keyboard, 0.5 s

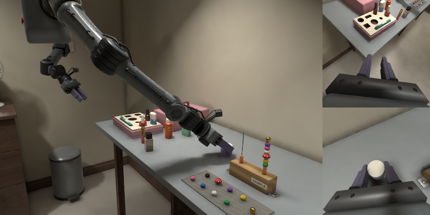R 259 413 937, 76 62 19, 25 0 -97, 46. L -439 305 1359, 69 68 -26, -35 0 -94, 29. Base. Camera 453, 0 26 97, 100 1 0

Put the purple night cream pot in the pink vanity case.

R> x10
